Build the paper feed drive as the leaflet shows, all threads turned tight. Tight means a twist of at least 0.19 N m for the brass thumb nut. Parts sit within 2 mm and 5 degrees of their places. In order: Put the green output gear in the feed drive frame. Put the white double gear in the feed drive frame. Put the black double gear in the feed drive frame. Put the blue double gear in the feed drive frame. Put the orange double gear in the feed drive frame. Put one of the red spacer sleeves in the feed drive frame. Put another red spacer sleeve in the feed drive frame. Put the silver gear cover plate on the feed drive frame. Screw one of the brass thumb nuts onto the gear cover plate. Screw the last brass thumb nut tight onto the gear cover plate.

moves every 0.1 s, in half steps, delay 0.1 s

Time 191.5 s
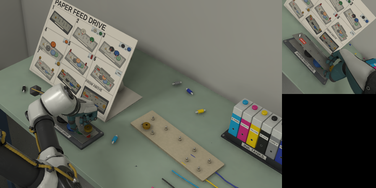C539 R462747508501600502548498588024t517528624i523567625m506568625r490541566l478539559e461702406

R530498484
R534498480t499499500
R532498478m499493498
R528498476m499492497
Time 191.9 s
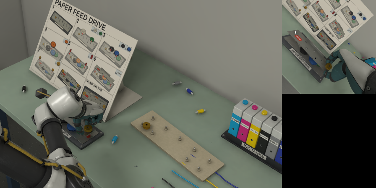C539 R467747506501600502547497588029t515527624i524569625m506572627r490541566l478539559e468698403

R526498472m500494498
R522498492i499493499m500499500
R516498530i499491499m500502501
R500496550i499493499m500502501
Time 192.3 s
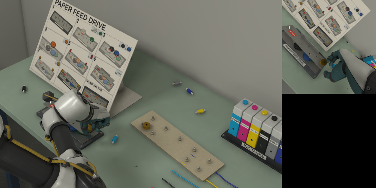C539 R473747504501600502548498588025t515527624i524568625m506565624r490541566l478539559e474693400

R480498538i500499500
R466498522i500502500
R462496524
R458496514t508506500
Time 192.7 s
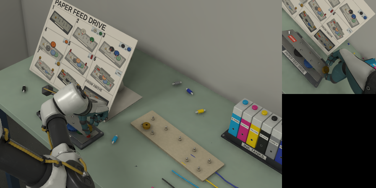C539 R470747510501600501548498588032t509520624i523566625m506567625r490541566l478539559e467698407

R450496488t508510499
R464498470
R492498472t500501500
R520498482
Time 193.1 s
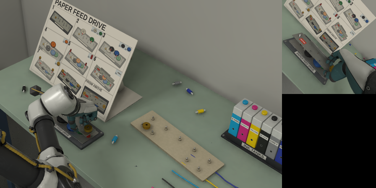C539 R462747508501600502548498588024t517528624i523567625m506568625r490541566l478539559e461702406

R530498484t498498501
R526500484
R514500486m499494498
Rm499492498
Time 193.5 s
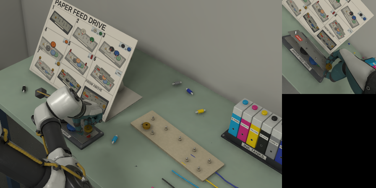C539 R467747507501600502547497588029t515526625i524568625m507573627r490541566l478539559e467698403

Rm500491498
Ri500498500m500491497
R500498492i500497500m500490497
R510498488m499489497
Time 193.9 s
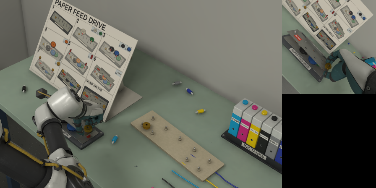C539 R467747506501600502547497588030t515526625i524569626m507572626r490541566l478539559e468698403

R520498482m499488497
R526498474i499495499m499489496
R524498478i498493499m500493497
R520500508i498490498m500502500
